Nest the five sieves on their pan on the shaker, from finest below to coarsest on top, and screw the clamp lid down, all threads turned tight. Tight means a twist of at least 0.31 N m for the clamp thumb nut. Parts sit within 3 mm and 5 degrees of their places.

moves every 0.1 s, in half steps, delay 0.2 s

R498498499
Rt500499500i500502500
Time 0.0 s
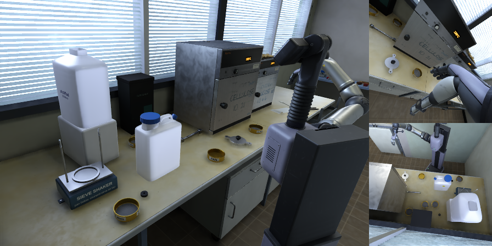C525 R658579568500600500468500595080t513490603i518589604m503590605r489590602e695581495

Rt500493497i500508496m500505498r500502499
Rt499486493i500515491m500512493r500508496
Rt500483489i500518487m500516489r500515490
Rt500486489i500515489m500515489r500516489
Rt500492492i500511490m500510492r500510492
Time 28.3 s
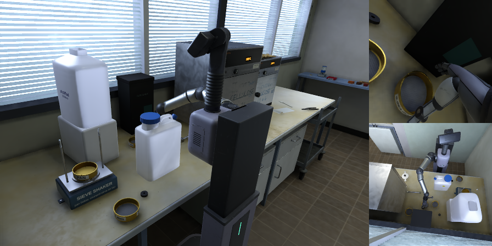C525 R455675612498600503447497585080t513471591i518607592m503609593r489608590e531597568

R503528496
R503542496
R503544496e493532499
R500542496
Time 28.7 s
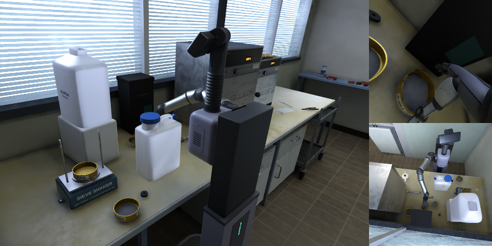C525 R455678612498600503447497585080t513471591i518607592m503609593r489608590e531598568

R501534497
R501520497
R501508497
hold
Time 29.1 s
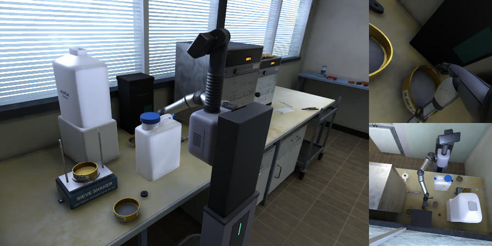C525 R455685612498600503447497585080t513471591i518607592m503609593r489608590e530603568

hold
Rt500503503i500496503m500495503r500495504
Rt500505504i500495504m500494504r500494504
Rm500495504r500494504
Ri500495504m500495504r500494504
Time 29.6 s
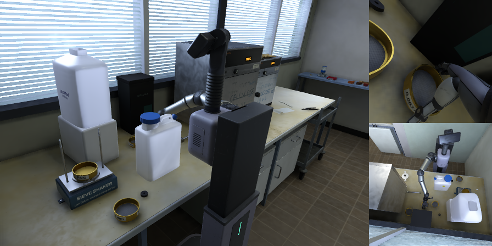C525 R455686612498600503447497585080t513472593i518605594m503606595r489606592e529604568

Rt500502501i500495503m500495503
Rt500502501i500495503m500495503r500495503
Rt500502502i500499500m500495503r500495503
Rt500503502m500496503r500495503
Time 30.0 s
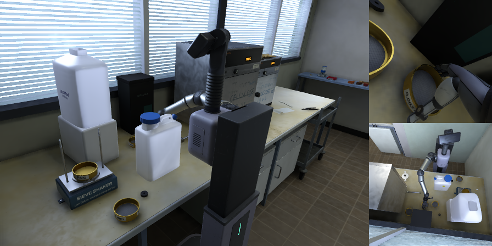C525 R455686612498600503447497585080t513476595i518600598m503600599r489599597e529604568

Rt500504502m501500500r500496503
Rt500504502m500499500r500499501
Rt500507503i500497502m500497501r500499500
Rt500512504i500493503m500494501r500497501
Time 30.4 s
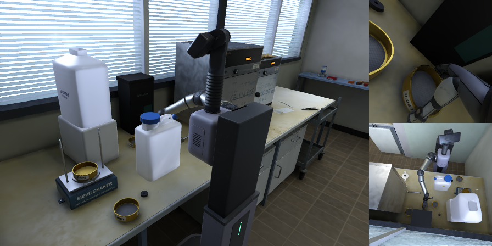C525 R455686612498600503447497585080t513480598i518599598m503597601r489594600e529604568

Rt500513504i500492503m500493501r500496501
Rt499512504i500492503m500491502r501496501
Rt499513504r501495501
Rt498513504r501496501
Rr500497501
hold
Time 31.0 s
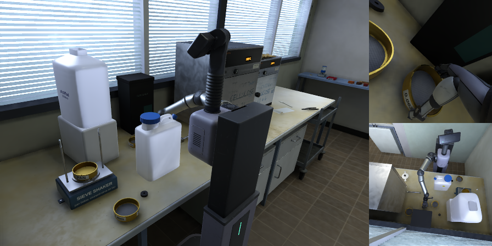C525 R455686612498600503447497585080t514484600i518596599m503596601r489593600e529604568

hold
R499496498
R499488498t498512503m501491502r501496501
R499472498
R501454497
R499432494
R495414489500498500500t497510503i499492503
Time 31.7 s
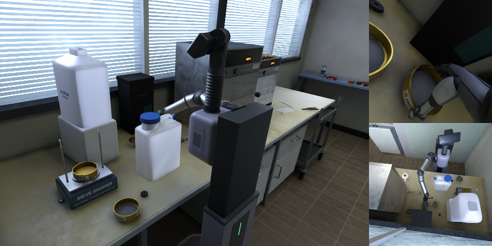C525 R455685612498600503447497585080t514484600i518596599m503596601r489594600e530603568

R489394481e524446504
R486382476
R484372470500498500500
R483370468500496500500
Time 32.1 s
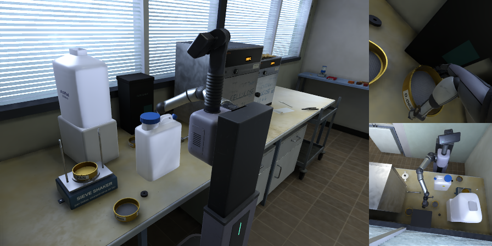C525 R454672611498600503447497585080t513483600i518596599m503596602r489593600e533595569

R482368467500496500500
R482368467500496500500e511444486
R483368464500494500500e509450487
R485368465e507450483
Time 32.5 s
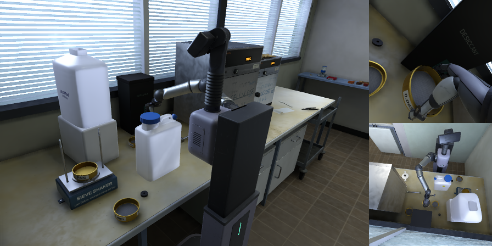C525 R451650606498600503445497584080t513483600i518596599m503596602r489593600e536584568

R487368464500494500500e505452482
R487370464t499510503i499493503r501495502
R490374465500496500500
R491384467500496500500
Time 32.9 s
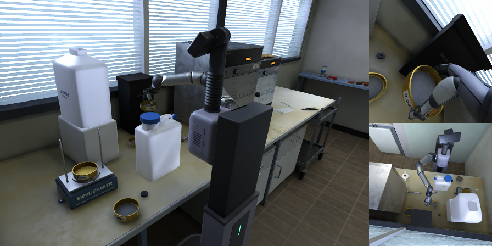C525 R449627600498600502443497582080t513483600i518596599m503596602r489593600e537575565

R493406472
R495432480t498509503r500494502
R498462486500498500500
R498482492
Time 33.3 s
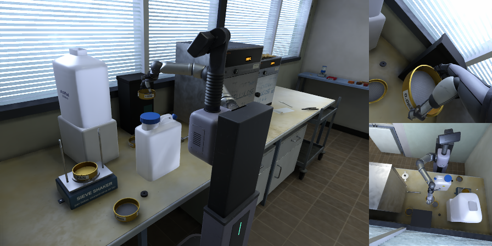C525 R447607595498600502441497581080t513483600i518596600m503596602r490593600e537567561

hold
hold
hold
hold
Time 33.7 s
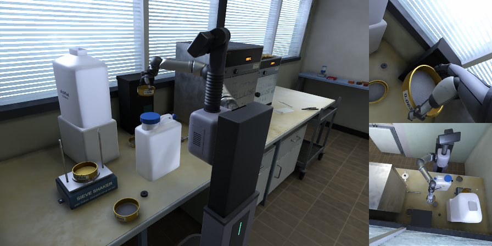C525 R447603594498600502440497580080t513482599i518596600m503595602r489592601e536566559

hold
R501498497
hold
R501498497
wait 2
B496502500
B486508500
R501496493502500499500 B473516501
B461522501
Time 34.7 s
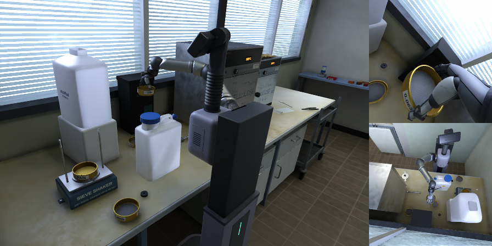C525 R447603594498600502440497580080t513482599i518596600m503595602r489592601e536566559

B454526501
Rt497510503i499494502m501491502r501494502 B453527501
B458525502
B467519501
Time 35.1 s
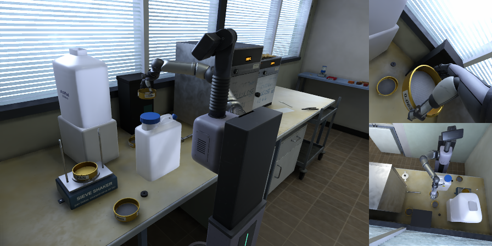C525 R451603576498600503440497580080t513482599i518596600m503595602r489592601e541565542

B480511501
B493505503
Rm501491502r501493502 B496507512
R496502506 B491516527
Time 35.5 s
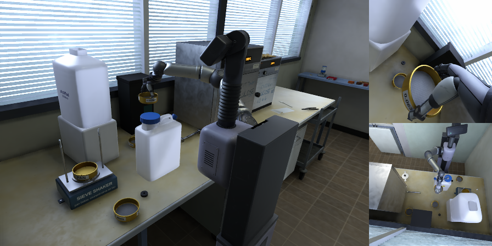C525 R455602558498600503440496580080t513482599i518596600m503595602r489592601e544566526

B483526543
B476533556
B472538565
B470540570
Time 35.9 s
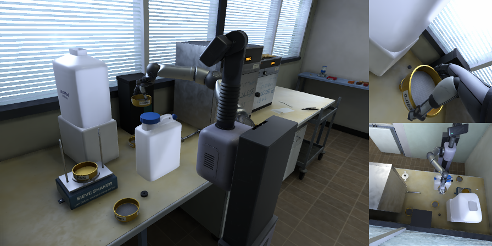C525 R443604547498600502434497575080t513482599i518596600m503595602r489592601e535566518

B471540569
B473538565
B477533556
B482525544
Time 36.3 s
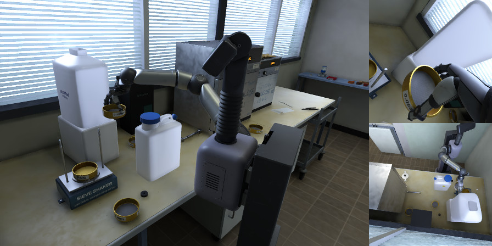C525 R420603501498600502420497560080t513482599i518596600m503595602r489592601e515566493

B488517530
B495507514
hold
hold
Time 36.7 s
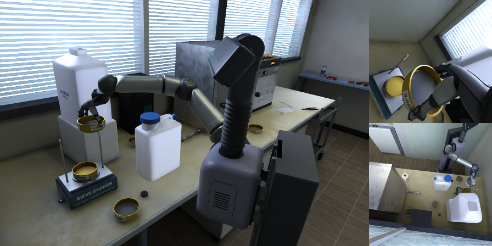C525 R409603467497600502413497549080t513482599i518595600m503595602r489592601e504566473

hold
hold
hold
hold
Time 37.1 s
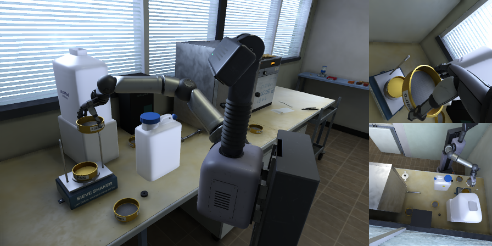C525 R409603468497600501412497548080t513482599i518595600m503595602r489592601e504566473

hold
R494514498
R488536496
R478566496
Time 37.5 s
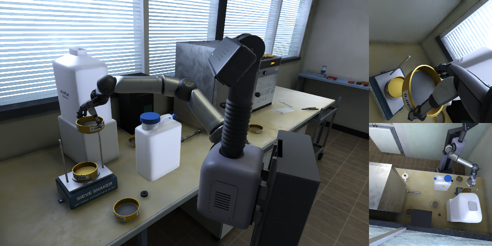C525 R409603468497600501412497548080t513482599i518595600m503595602r489592601e504566473

R474590499500498500500
R472608503e472546505
R474616505500496500500e470552505
R474620509e468558503
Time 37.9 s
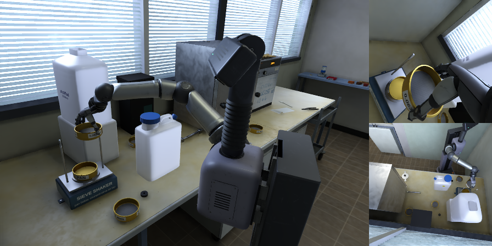C525 R405613468497600501412497548080t513482599i518595600m503595602r489592601e501569473

R472618511500496500500m501490502r501492502e468560497
R472614513500496500500e468562493
R472604513502496502500e468560489
R476580510500496502500
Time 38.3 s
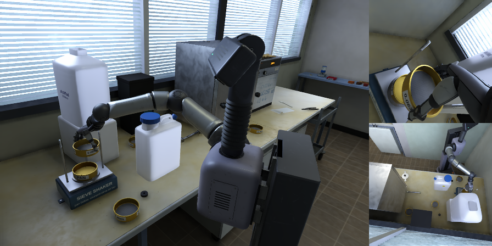C525 R400634469498600501411498546080t513482599i518595600m503595602r489592601e496579473

R482554506
R492528502500498500500
hold
hold
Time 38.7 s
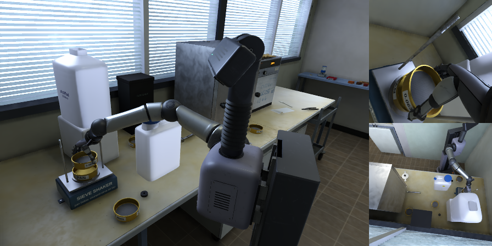C525 R396650472497600501410497544080t513482599i518595600m503595602r489592601e491588471

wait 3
R500496498
R500494500
hold
hold
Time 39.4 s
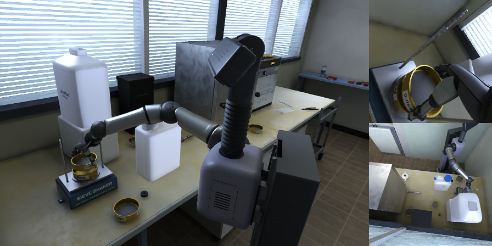C525 R395651472498600501410497544080t513482599i518595600m503595602r489592601e490589471

hold
R500508498500500502500
R500520498
R500526498
R500522498
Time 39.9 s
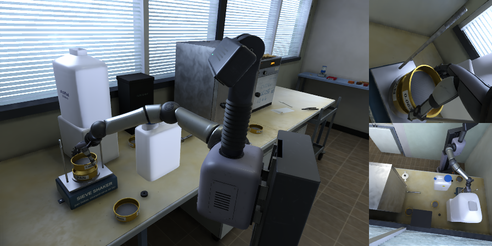C525 R395652472497600501410497544080t513482599i518595600m503595602r489592601e490589471

R500518496
R502516496
hold
hold
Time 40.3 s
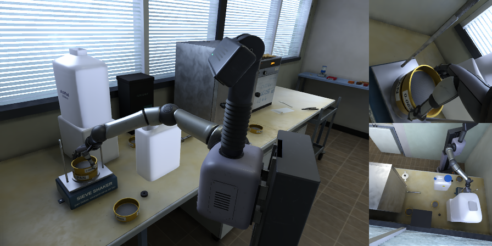C525 R395656472497600501410497544080t513482599i518595600m503595602r489592601e489591470

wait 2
Rt497508503i500496502m500493502r501494502
R502494498t499503501i500499501m500498501r500498501
R502478498t500499500i500501500m500501500r500501500
R502458498t498498499i500502499m500502499r500502499
R508432498t499497498i500503497m500503497r500503498
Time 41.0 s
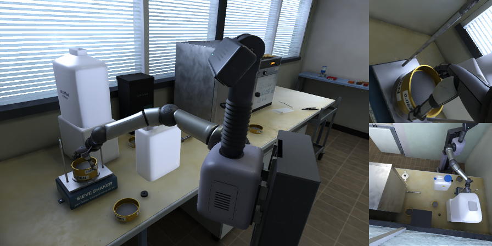C525 R395657472497600501410496544080t513482599i518596600m503596603r489593601e489592470

R520414498502502500500t502496497i500504496m500504496r500504497e524456517
R538400501t500491493i500510492m500511491r500513490
R554390503i500507495
R568386507500502500500t499495495i500505497
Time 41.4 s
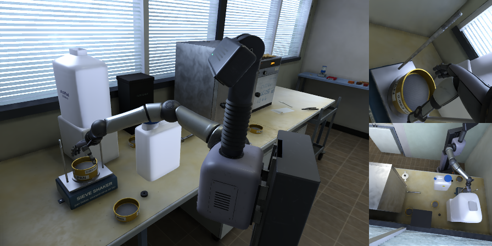C525 R396648472497600501410496544080t513478598i518599597m503599600r489596599e491587472

R576386508r500504497e575438538
R584392510500504498500e581446538
R588396512e585454536
R594400514500504500500e591460536
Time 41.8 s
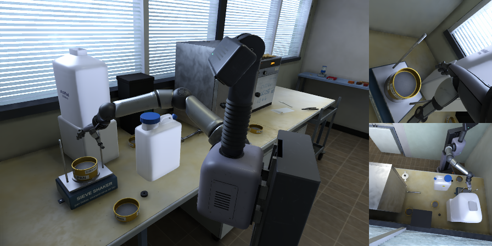C525 R406629473496600502411496545080t513471591i518607592m503608593r489608590e502575478

R598406516e593470534
R600414518500504498500
R594424518500504498500
R576442514500504498500
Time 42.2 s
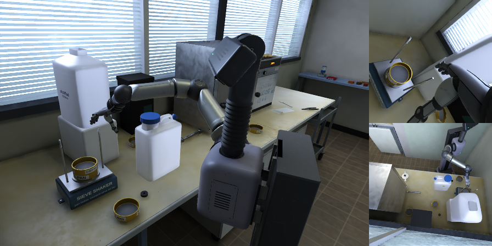C525 R422611476496600502412495547080t513471591i518607592m503609592r489609590e518568485

R556460509500504498500
R532478503
hold
hold
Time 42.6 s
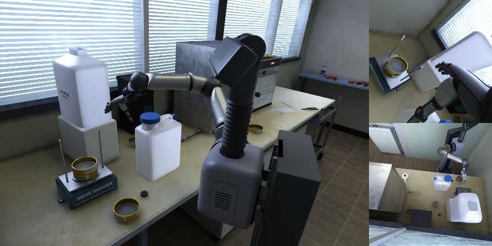C525 R436601479496600502413496549080t513471591i518607592m503609592r489609590e531565488

hold
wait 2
R498500498
hold
hold
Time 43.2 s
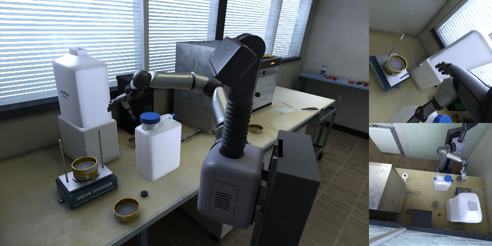C525 R438599480497600502413497549080t513471591i518607592m503609592r489609590e532565488

hold
hold
B502494500
B506485500
B510475500
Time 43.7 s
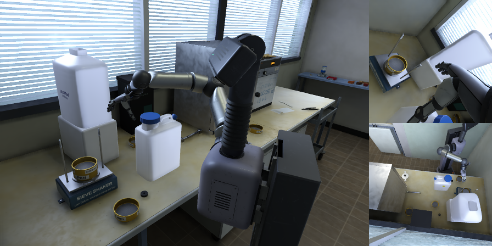C525 R438600480497600502413497549080t513471591i518607592m503609592r489609590e532565488

B514465499
B517456499
B519449499
B521443499
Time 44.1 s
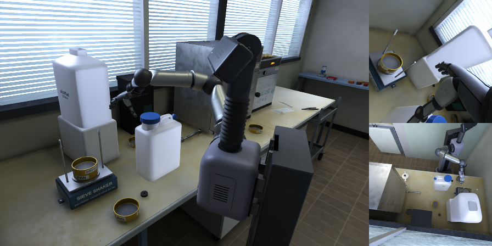C525 R438599490497600502413496550080t513471591i518607592m503609592r489609590e532565499

B523440499
B524438499
B524438499
B524439500
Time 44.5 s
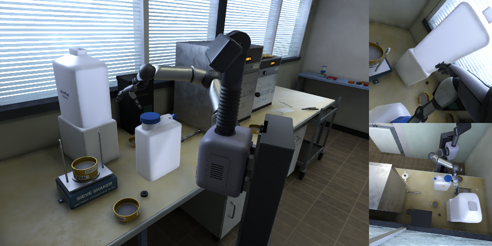C525 R439599516497600502413497550080t513471591i518607592m503609592r489609590e533565524

B522443500
B520448499
B517455499
B514464499
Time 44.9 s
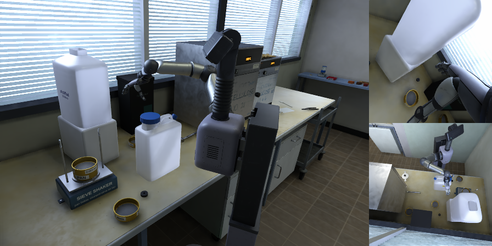C525 R439600545497600502413497550080t513471591i518607592m503609592r489609590e533565552

B510473500
B507483500
hold
hold
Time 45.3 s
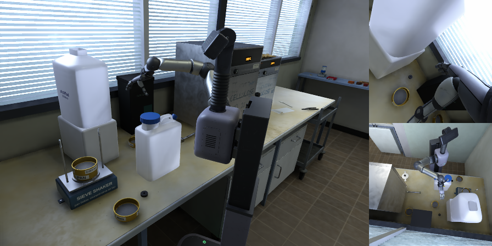C525 R439600563497600502414497550080t513471591i518607592m503609592r489609590e534565570

hold
hold
hold
hold
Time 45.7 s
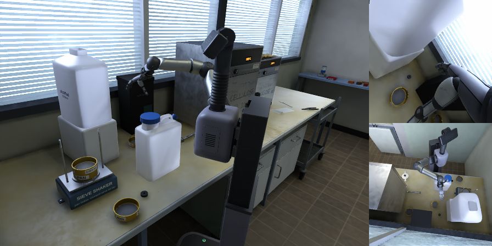C525 R439599563497600502413497550080t513471591i518607592m503609592r489609590e533565572

hold
hold
hold
hold
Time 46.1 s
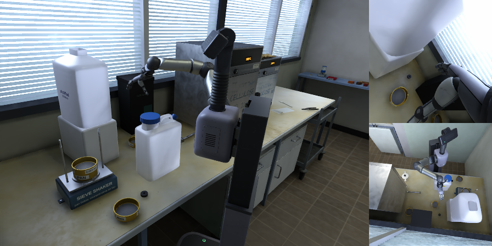C525 R439600564497600502414497550080t513471591i518607592m503609592r489609590e534565572

R500518504
R500542510
R501576518500502500500
R499602524
